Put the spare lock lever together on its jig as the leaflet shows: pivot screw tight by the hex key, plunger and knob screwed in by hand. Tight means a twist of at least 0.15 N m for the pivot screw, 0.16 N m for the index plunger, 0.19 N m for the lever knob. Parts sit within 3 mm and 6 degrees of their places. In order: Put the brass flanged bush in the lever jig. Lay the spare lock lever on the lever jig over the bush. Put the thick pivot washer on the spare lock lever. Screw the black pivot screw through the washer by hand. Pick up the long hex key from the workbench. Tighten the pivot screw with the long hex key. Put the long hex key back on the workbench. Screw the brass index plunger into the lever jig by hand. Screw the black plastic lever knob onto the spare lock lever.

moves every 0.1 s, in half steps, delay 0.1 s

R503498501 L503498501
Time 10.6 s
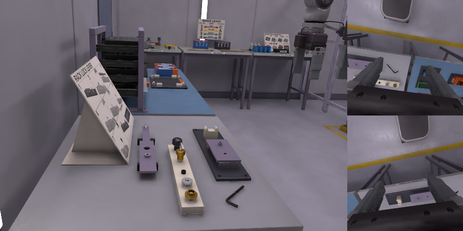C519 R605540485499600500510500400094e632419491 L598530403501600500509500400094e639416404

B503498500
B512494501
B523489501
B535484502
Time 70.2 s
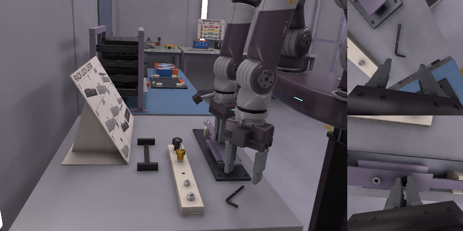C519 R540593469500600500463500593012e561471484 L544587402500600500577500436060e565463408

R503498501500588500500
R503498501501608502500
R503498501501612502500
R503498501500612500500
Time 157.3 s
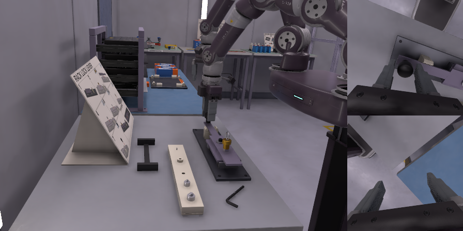C519 R537566576500600500407500536094e571456548 L537590514500600500545500411044e569481479

L502498499501396502500
L504498498500394500500
L502498499500418500500
L502498499500460500500
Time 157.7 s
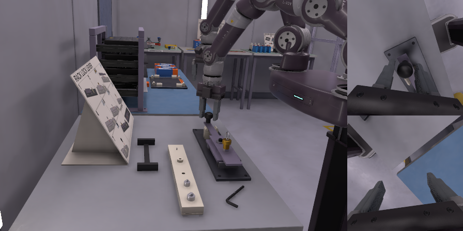C519 R537566576500600500407500536094e571456548 L537590514500600500591500458044e569481479

hold
hold
L501498497501500502460
L501498497501500502460
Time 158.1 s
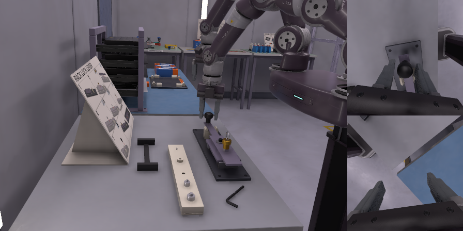C519 R537566577500600500407500536094e571456548 L537590514500600499597500475044e569481479

L501498497500500500460
L502498499500500500490
L502498499500524500490
L504498498500564500490
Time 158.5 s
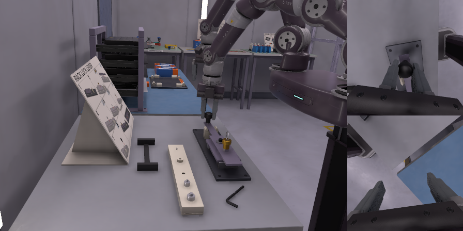C519 R537566577500600500407500536094e571456548 L537590514500600500597500476030e569481479

L504498498500594500500
L502498499500604500500
L502498499500606500500
L502498499500606500500
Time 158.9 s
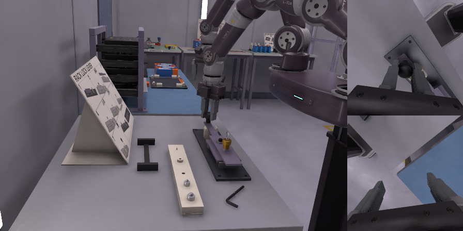C519 R537566577500600500407500536094e571456548 L537590514499600500567500425030e569481479

L502498499498606501500
L502498499498606501500
L502498499498606501500
L501498497498606501500
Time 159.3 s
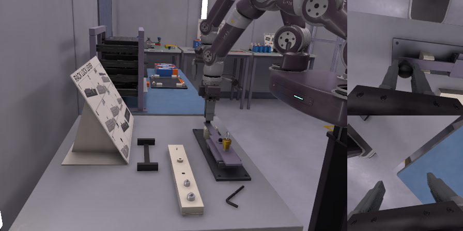C519 R537566576500600500407500536094e571456548 L537590514500600500495500400030e569481478

L501498497498606501500
L504498498498604501500
L504498498498604501500
L504498498498606501500
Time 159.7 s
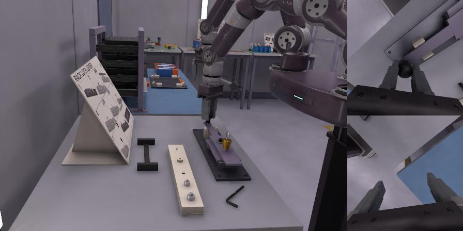C519 R537566577500600500407500536094e571456548 L537590514500600501427500432030e569482478

L501498497498606501500
L501498497498606501500
L501498497500606500500
L504498498501606502500
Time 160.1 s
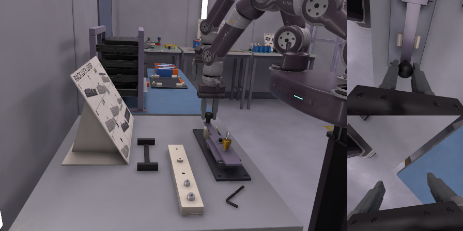C519 R537566577500600500407500536094e571456548 L537590514500600500400500503030e569482478

L502498499501606502500
L502498499501606502500
L501500497501604502500
L501500497501604502500
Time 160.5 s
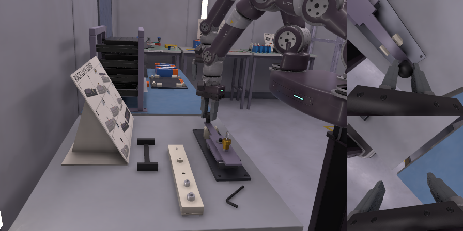C519 R537566576500600500407500536094e571456548 L537590514500600500439500579030e569482478

L502500499501606502500
L504498498501606502500
L504498498501606502500
Re501502502 L501498497500606500500e495496504
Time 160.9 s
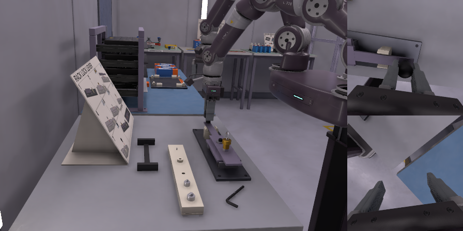C519 R537566576500600500407500536094e571456548 L537590514500600500511500599030e569482479

L501500497500582500500
L501498497500540500500
hold
hold
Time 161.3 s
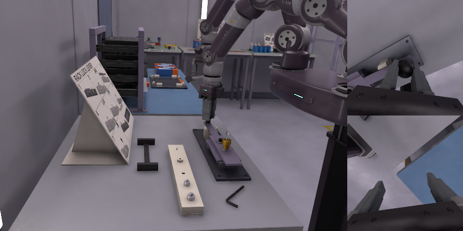C519 R537566577500600500407500536094e571456548 L537590514500600499555501584030e568481479

hold
hold
L503498496500500500500
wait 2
L503498496500500500514
hold
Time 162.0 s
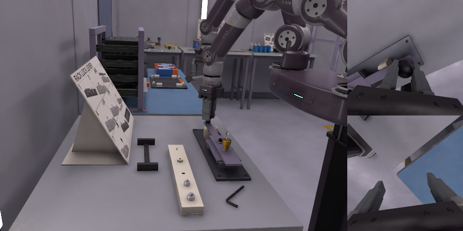C519 R537566577500600500407500536094e572456548 L537590514500600500555500583030e568481479

hold
hold
L502498499500478500500
L504498498500436500500
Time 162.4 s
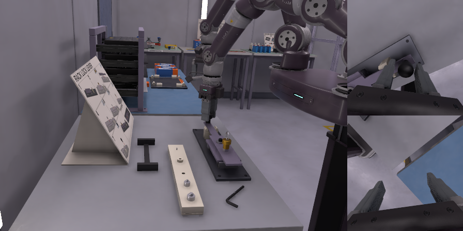C519 R537566576500600500407500536094e572456548 L537590514500600500555500583044e568481479

L504500498500406500500
L502498499500396500500
L502498499501394502500
L501498497501394502500
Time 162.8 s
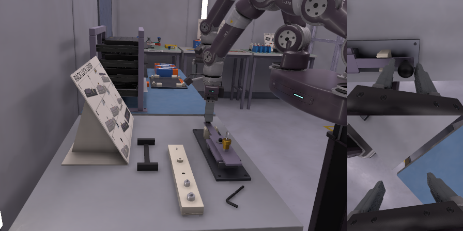C519 R537566576500600500407500536094e572456548 L537590514500600500500500600044e568481479

L503498496502394499500
L502498499502394499500
L502498499500394500500
L502498499500394500500
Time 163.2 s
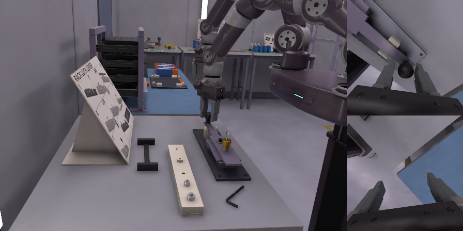C519 R537566576500600500407500536094e572456548 L537590514500600500429500571044e568481479

L504498498500394500500
L504498498500396500500
L502498499500396500500
L501498497502394499500
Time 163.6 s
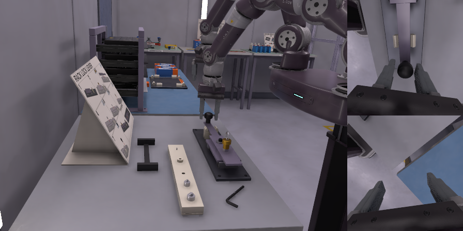C519 R537566577500600500407500536094e572456548 L537590514500600500400500501044e569481479

L503498496502394499500
L504498498500394500500
L502498499500394500500
L502498499500396500500
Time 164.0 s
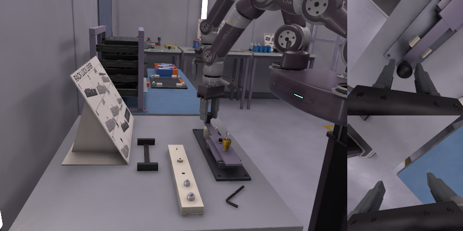C519 R537566576500600500407500536094e572456548 L537590514500600500428500430044e569481479

L501498497502396499500
L502498499502396499500
L502498499500394500500
L504498498500394500500
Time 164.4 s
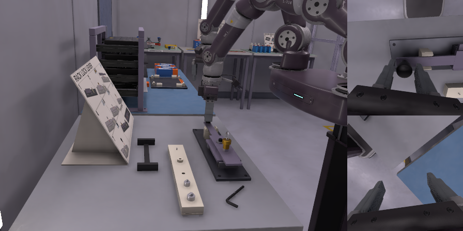C519 R537566577500600500407500536094e572456548 L537590514500600500497500400044e568482478

L504498498501394502500
L502498499501394502500
L502498499502396499500
L503498496502396499500
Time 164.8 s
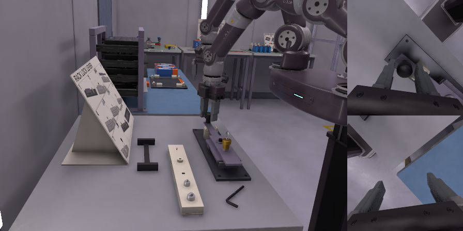C519 R537566577500600500407500536094e572456548 L537590514500600500569500427044e569481479

L503498496500418500500
L502498499500458500500
L502498499
hold
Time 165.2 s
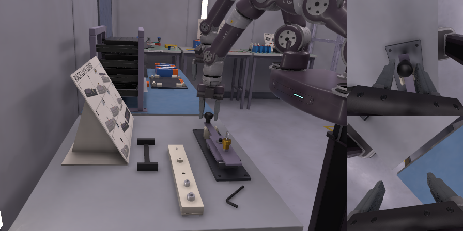C519 R537566576500600500407500536094e572456548 L537590514500600500597500476044e569482478

L504500498500502500460
L504498498500500500460
L502498499500500500469
hold
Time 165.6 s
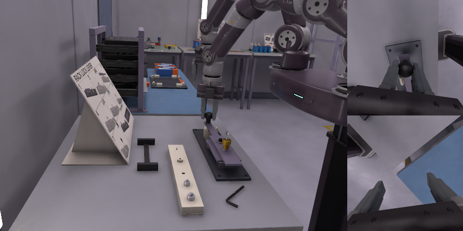C519 R537566576500600500407500536094e572456548 L537590514500600500597500476031e569482478

L501498497501524502500
L501498497501564502500
L504498498500594500500
L504500498498604501500
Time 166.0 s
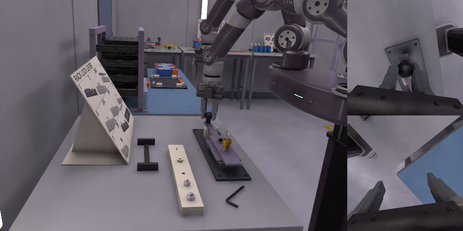C519 R537566577500600500407500536094e572456548 L537590514500600500590500456030e569481478

L501498497498606501500
L501498497500606500500
L503498496500606500500
L503498496500606500500
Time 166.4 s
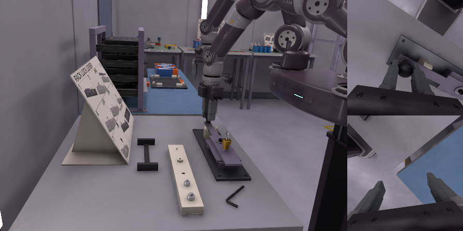C519 R537566577500600500407500536094e572456548 L537590514500600500533500406030e569482478

L503500496500606500500
L503500496498606501500
L503500496498606501500
L504498498500606500500
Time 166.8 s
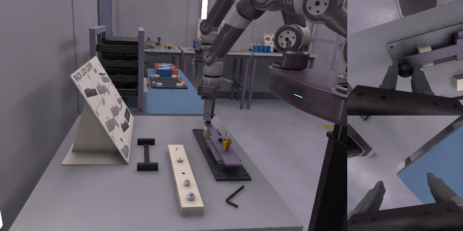C519 R537566577500600500407500536094e572456548 L537590514500600500457500410030e569482478

L503498496500604500500
L501498497500606500500
L501498497498606501500
L504498498499606503500
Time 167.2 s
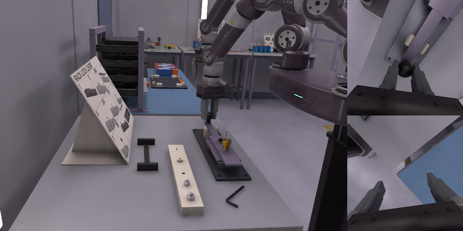C519 R537566577500600500407500536094e572456548 L537590514500600500406500465030e569482478

L504498498500604500500
L501498497500606500500
L501498497501606502500
L502498499501606502500
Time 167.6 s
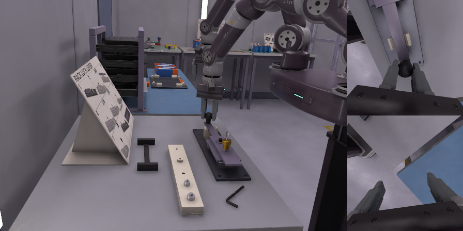C519 R537566577500600500407500536094e572456548 L537590514500600500409500541030e569482478

L502498499498606501500
L502498499500606500500
L502498499501604502500
L502498499501604502500
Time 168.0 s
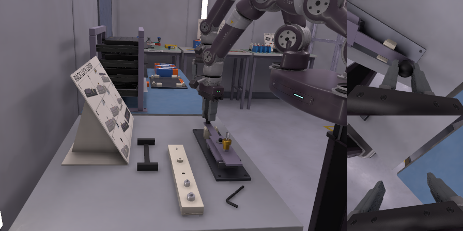C519 R537566576500600500407500536094e572456548 L537590514500600500473500596030e569482478

L502498499500606500500
L502498499500606500500
L500498500501582502500
L502498499501542502500
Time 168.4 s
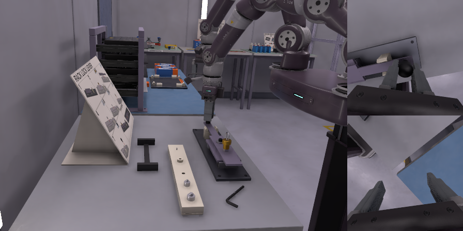C519 R537566576500600500407500536094e571456548 L537590514500600500547500588030e569482478

hold
hold
L502498499500498500514
hold
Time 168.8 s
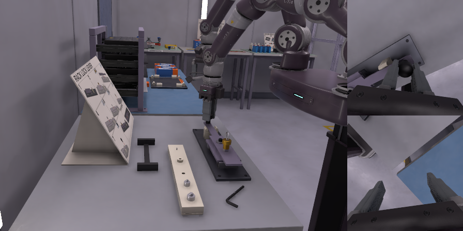C519 R537566576500600500407500536094e571456548 L537590514500600500556500583030e569482478

hold
hold
L502498499500494500500
L502498499500458500500
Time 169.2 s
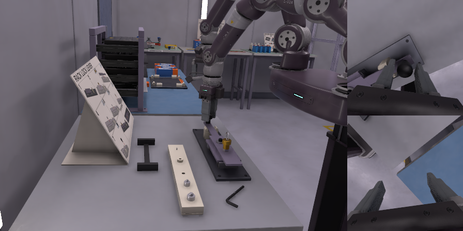C519 R537566577500600500407500536094e572456548 L537590514500600500555500584044e569482478

L502498499500418500500
L503498496500398500500
L503498496500394500500
L502498499501394502500
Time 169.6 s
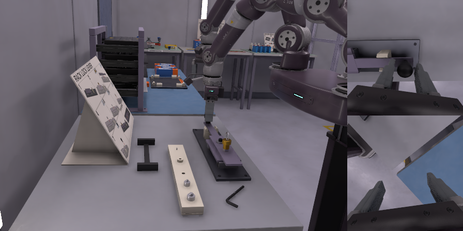C519 R537566577500600500407500536094e572456548 L537590514500600500499500600044e569482478

L502498499501394502500
L504500498502396499500
L503500496502396499500
L501498497500394500500
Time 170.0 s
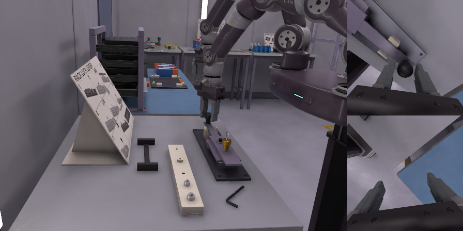C519 R537566577500600500407500536094e572456548 L537591514500600500429500571044e569482478

L502498499500394500500
L504498498500394500500
L504498498500396500500
L504498498502396499500
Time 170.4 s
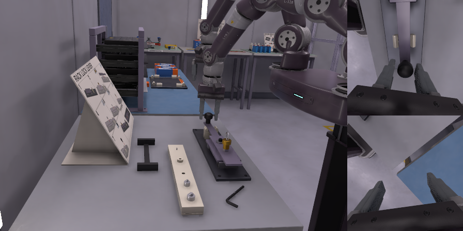C519 R537566577500600500407500536094e572456548 L537590514499600500400499500044e569482478

L501498497502394499500
L501498497500394500500
L502498499500396500500
L502498499502396499500
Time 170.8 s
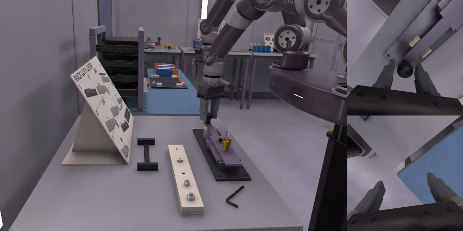C519 R537566576500600500407500536094e572456548 L537590514500600500428499430044e569482478

L502498499502394499500
L504498498500394500500
L504498498500394500500
L502498499502394499500
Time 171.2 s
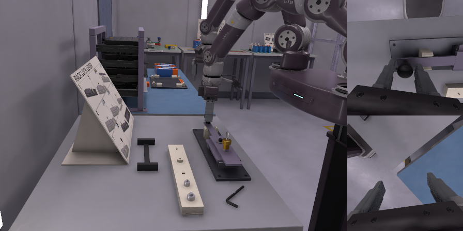C519 R537566576500600500407500536094e572456548 L537590514500600499498499400044e569482478

L501498497502396499500
L501498497500396500500
L502498499501394502500
L503498501501394502500
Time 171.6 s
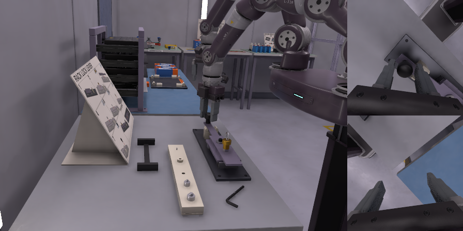C519 R537566576500600500407500536094e572456548 L537590514500600500568500427044e569482478

L504498498500402500500
L503498496500438500500
hold
L502498499
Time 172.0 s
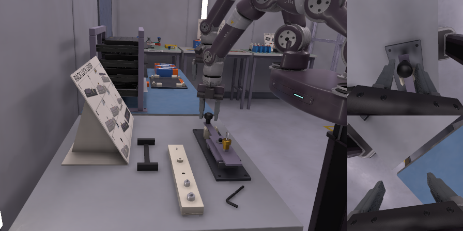C519 R537566577500600500407500536094e572456548 L537590514500600500597500476044e569482478

L502498499500500500460
L502498499500500500460
L502500499500500500466
hold
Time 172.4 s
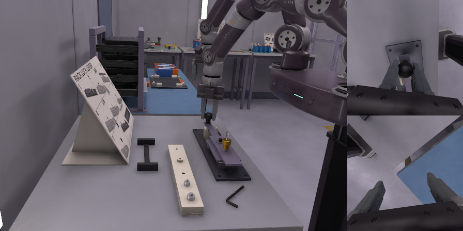C519 R537566577500600500407500536094e572456548 L537590514500600500597500476030e569482478

L502500499500508500500
L502500499500544500500
L502500499500582500500
L502500499500602500500
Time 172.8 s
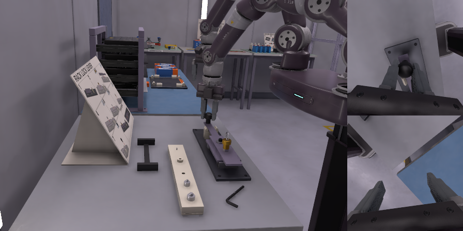C519 R537566576500600500407500536094e571456548 L537590514500600500590500456030e569483478

L502500499500606500500
L502500499500606500500
L502500499500606500500
L502500499500606500500
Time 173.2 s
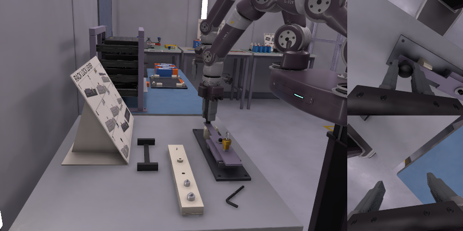C519 R537566576500600500407500536094e571456548 L537590514500600500534500406030e569482478

L502500499500606500500
L502500499500606500500
L502500499500606500500
L502500499500606500500
